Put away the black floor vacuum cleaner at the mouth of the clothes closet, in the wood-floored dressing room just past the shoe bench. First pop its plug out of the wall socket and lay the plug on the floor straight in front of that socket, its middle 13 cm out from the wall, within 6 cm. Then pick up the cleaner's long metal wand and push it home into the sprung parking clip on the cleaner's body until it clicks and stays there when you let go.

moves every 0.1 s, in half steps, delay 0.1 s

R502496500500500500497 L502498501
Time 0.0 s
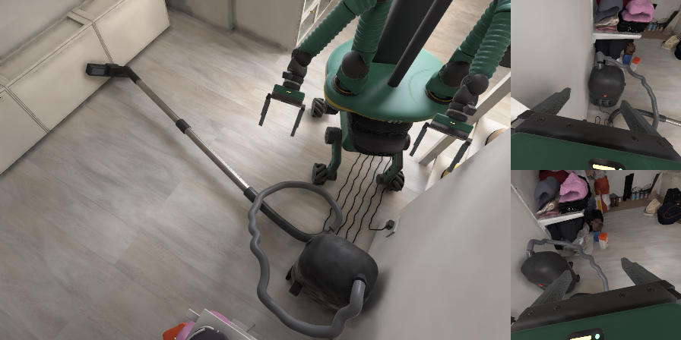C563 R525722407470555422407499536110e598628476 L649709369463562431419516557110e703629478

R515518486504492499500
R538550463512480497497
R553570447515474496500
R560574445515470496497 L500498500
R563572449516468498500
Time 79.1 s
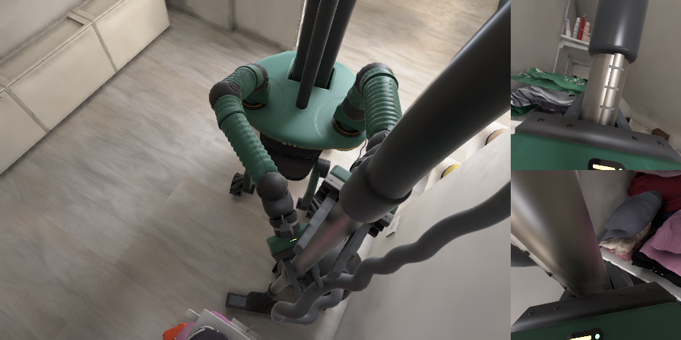C563 R538693269536549420408506462044e483664396 L520598268440480422421500561043e580640392

R527492510 L507496488
R530490513 L513494493499498496500
R531490517502502500500 L515494500
R531490523 L515494509497496497500
R527490526500500498500 L508494515497496497500
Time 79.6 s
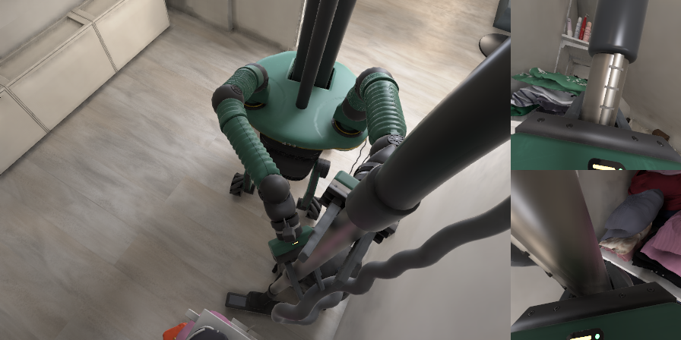C563 R539694268535550421408505462044e485665395 L522598266440480422421499561043e580641390

R522490528 L498494517497498495500
R515492527501500496500 L487496516
R512492524 L483498513498498492500
R511492518503500495500 L480498503
R511492512 L480498495
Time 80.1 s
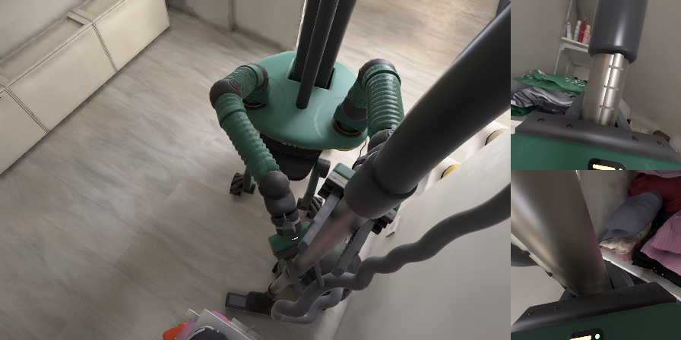C563 R538693270536549420408505462044e483663397 L522598269441479422420500561042e581638394

R514492507505500495500 L484498486500498494500
R517494504505500497500 L491498482
R526494504 L504498483501498496500
R531492507504500499500 L511498485
R534492510 L516496490501498498500
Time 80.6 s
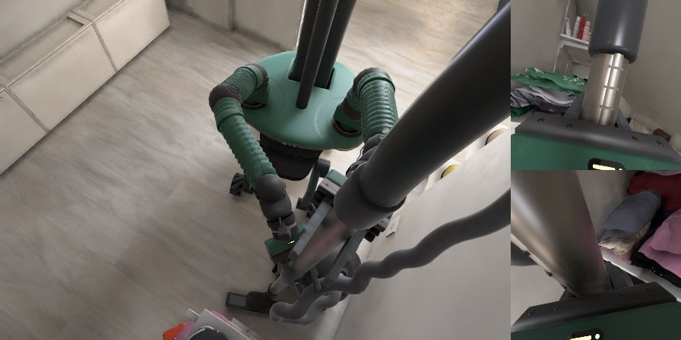C563 R537694268536550421408507462044e483665395 L519598265441481422421500561043e579641389

R536492513504500499500 L519496495500498498500
R536492520502502500500 L521496503
R535492522 L519496510498498499500
R532492527501500498500 L514496515
R528490528501500498500 L507496519497498497500
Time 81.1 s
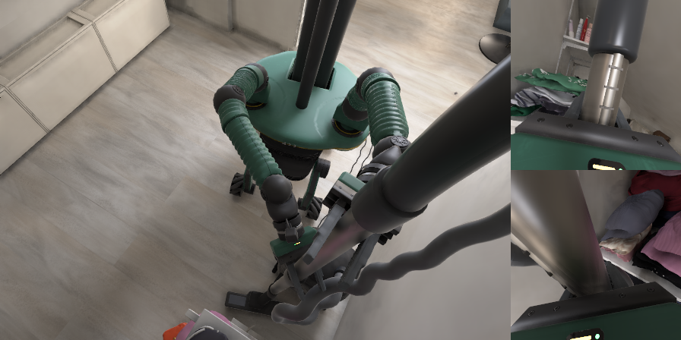C563 R540694268535550421407505462044e486665394 L524598265441479422421498561043e581640390

R522490529501500498500 L499496521
R518490530501500496500 L491496521499498494500
R516490529501500496500e500480516 L484498519498498492500
R513490526e500484515 L481498513
R509492520503500495500e498490507 L477498508498500492500
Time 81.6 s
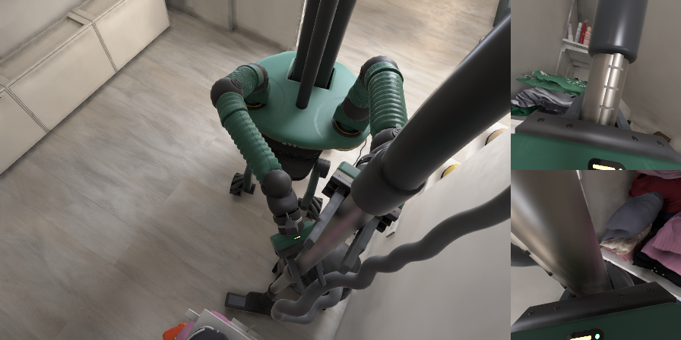C563 R539693271535548420408504462044e484661398 L524597270441477422420499560042e583637396

R508492516502500493500e497494505 L476500502
R509492512e498502500 L476500496500498492500
R511490510505500495500 L479498491
R514490507505500495500 L482498486500498494500
R516492504 L487498483500498494500
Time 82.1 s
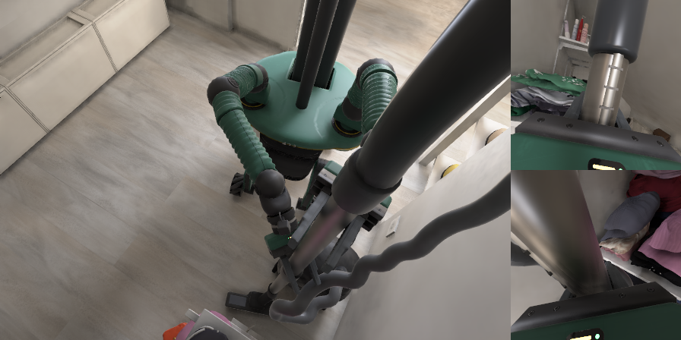C563 R536693271536548420408506462044e481662398 L518598270441479422420501561042e580639394

R519494503505500497500 L493500479501498496500
R523494502505502497500 L498500478501498496500
R528496503505500497500 L505500478501498496500
R530496505505500497500 L509500479501498498500
R533496506505500497500 L512498482
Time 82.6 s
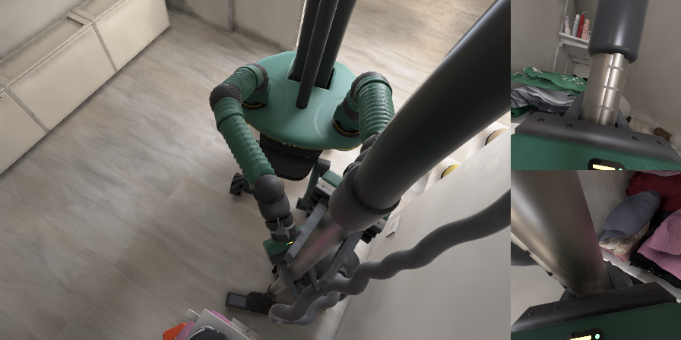C563 R536694268536550421408507462044e483666395 L517598265440482422421500561043e577643387

R535494509 L517498487500498498500
R538492513503500497500 L521496493500498498500
R539492515504502499500 L522496496500498498500
R537494517 L523496500500498500500
R538494521501500498500 L522498507498498499500
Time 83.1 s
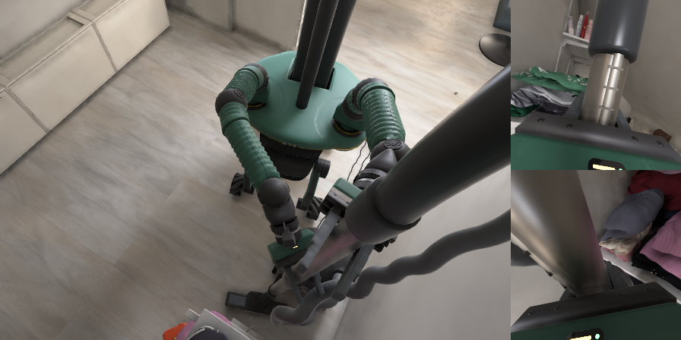C563 R538694266535552422408505462044e487667392 L522598262441481422421498561042e579645384

R535494524501500498500 L519498510498498499500
R534494526501500498500 L516498513
R532492527501500498500 L512498515497500497500
R530492529501500498500 L509498520497500497500
R526492530501500496500 L505496521
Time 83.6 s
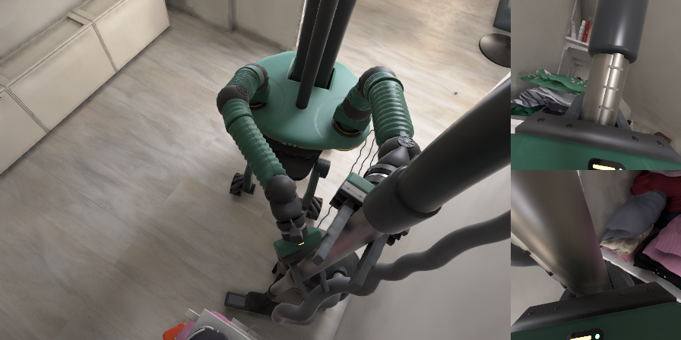C563 R541694268534551421407503462044e488665394 L527597265441479422420497561042e582640390

R524492531501500496500 L499498521497498497500
R520490530501500496500 L493496520497498495500
R518490530 L489498521
R516490529502500493500 L484498519499500494500
R513490526 L481498513499500494500
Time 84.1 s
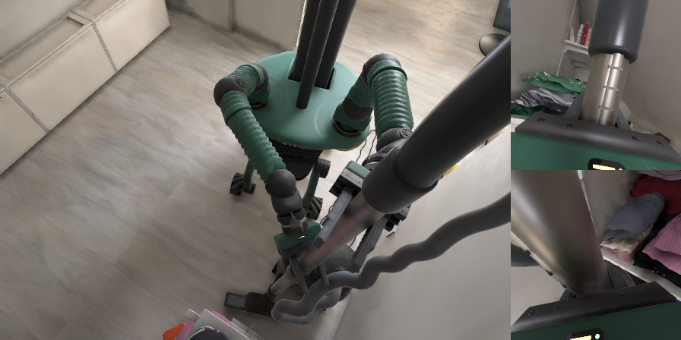C563 R541693271534549420407502462044e486660398 L527597271442477422420498560042e585636397

R508492508506500492500 L471500485502500491500
R504494493508500492500 L467502459504500491500
R509496494 L474502463502498493500
hold
L500494502
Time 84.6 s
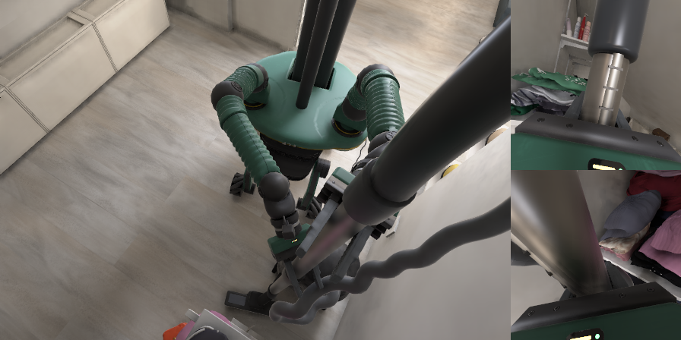C563 R538694269535550421407505463044e484664396 L521598266440481422421499561042e580640391

R525490516503498495500
R525490516
hold
hold
hold
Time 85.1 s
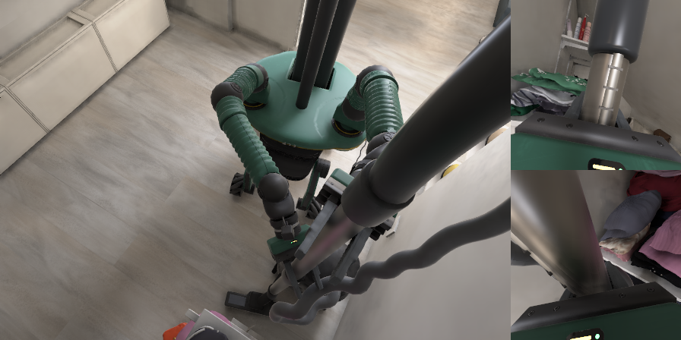C563 R538694269535550421407505463044e484664396 L521598266441480422420499561042e580640391

R521488519503496495500 L496494501499496496500
R520486520503492495500 L494490500499492496500
R518484520503492495500 L494490501499490496500
R516484523503492495500 L495488503497492497500
R512488524 L495492505498494499500
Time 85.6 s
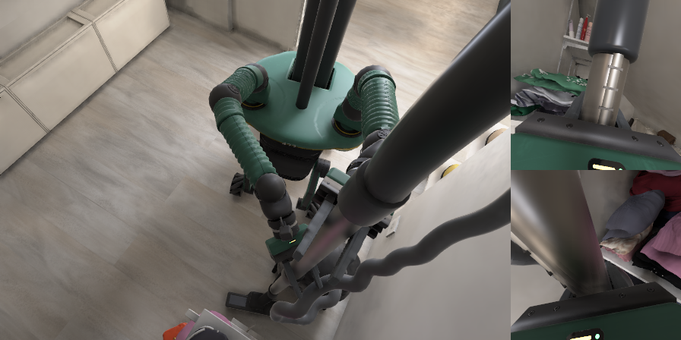C563 R537693269538550422409506459044e482665395 L520598266444481420418500557042e579640391

R512490522503496497500 L495494505
R512490522 L493494506
R512488522 L494492508
R512488522 L494494508
R512490524 L494494508500498498500
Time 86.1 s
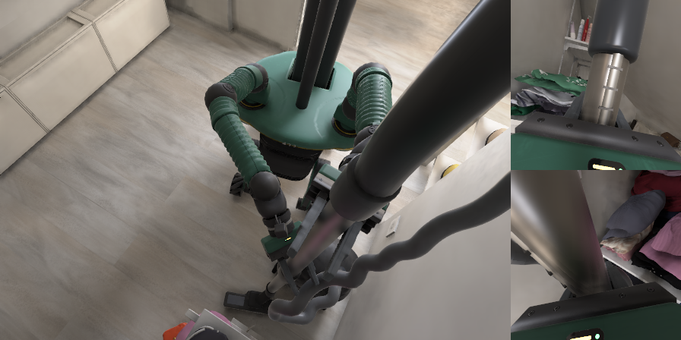C563 R535693271540550423410505457044e479665396 L518597267446480418417500556042e578640393

R512490524 L494494508500496498500
R512490524503498495500 L494494508
R513490526 L494496510
R511490528 L497496511
R511490528 L497494513
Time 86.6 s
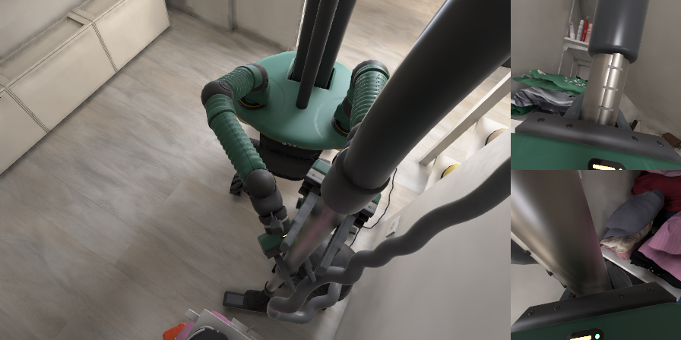C563 R533693273541550423410506456044e477665398 L516597269446480418416500555042e577639394

R513490528 L495494514
R513490528503498495500 L493496514
R515492527 L495496514
R518490529 L500496515
R520490530 L503496514500500498500
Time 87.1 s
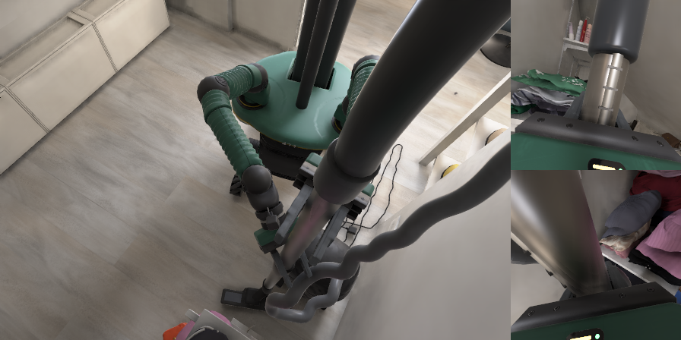C563 R531693276541550423410505456044e474663401 L514597272447480418416500554042e578638397

R522490529 L504496515
R522492528 L503498514
R523492527 L502498514
R523492527 L503498514
R525490525 L502496516
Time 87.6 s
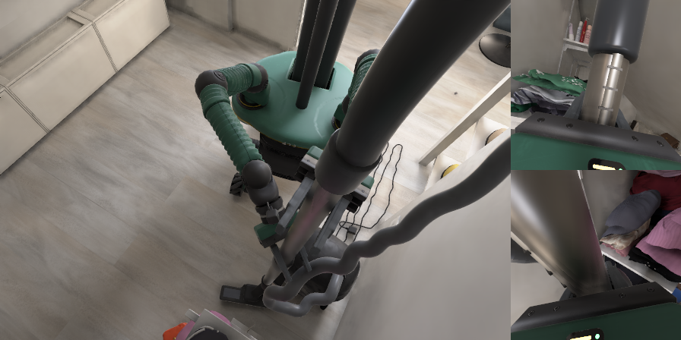C563 R532693279541550423410505456044e472660404 L515597275447480418416499554042e580636400

R527492524 L502496514
R527492524 L503498514
R528492522 L503496514
R526490520 L503494514
R526490522 L504496515
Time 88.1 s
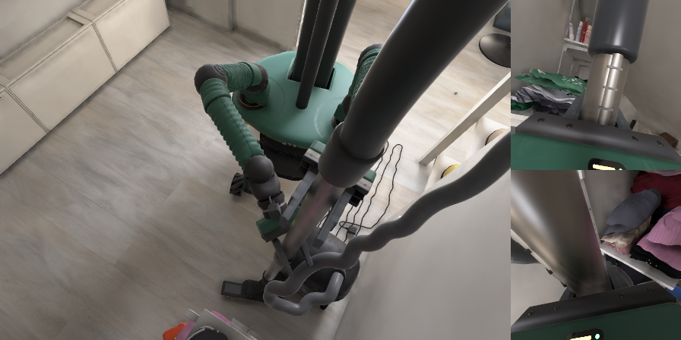C563 R533693282540549423410506457044e472658406 L516597278447480418416499555042e582634403

R526490520 L504496515
R528490520 L505496513
R528490520 L505496513
R526490522 L503496514
R526490522 L503496514
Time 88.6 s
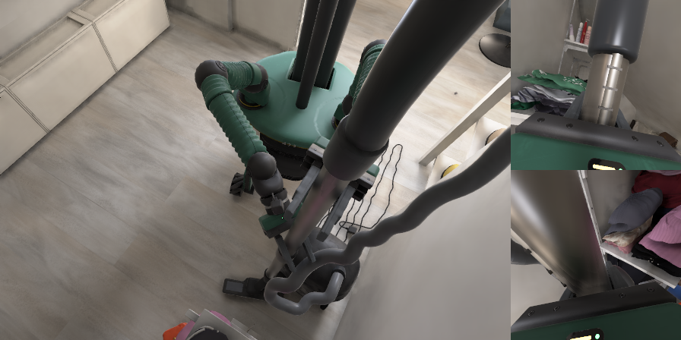C563 R535693284540549423410506457044e473656408 L518597280447480418416499555042e584633406

R526490520 L503496514
hold
hold
L497498505
hold
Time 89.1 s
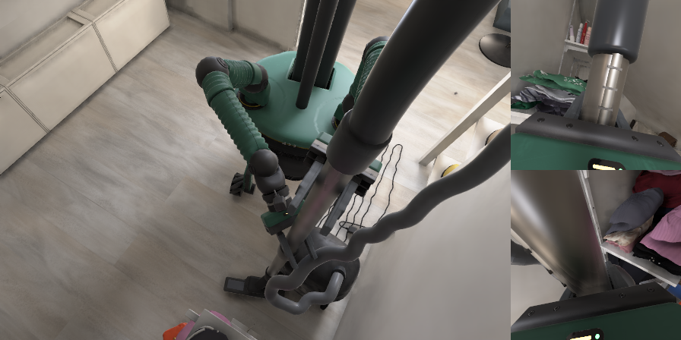C563 R536692286540549423410506457044e473654409 L519597282447480418416500555042e585632408

hold
R514492515 L491496506
R506492517503496497500 L485498508497498497500
R500492516 L484496508
R500490515 L485494506
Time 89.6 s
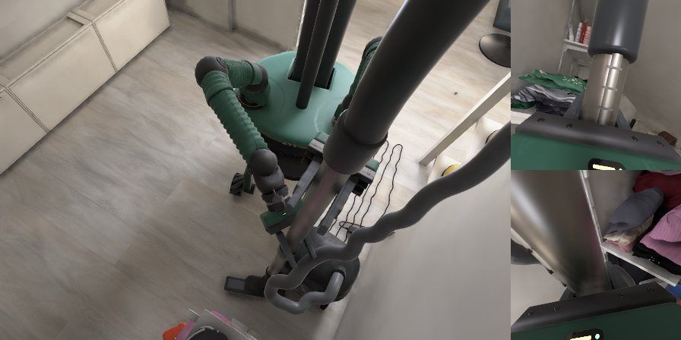C563 R535693287541549423410505456044e472654410 L518597283447480418416500555042e585632408

R502490508 L489494499500498498500
R504492499503496497500 L491496490
R504492493 L492496484
R504492493 L492496484498498499500
R504492493 L492494485e492510475
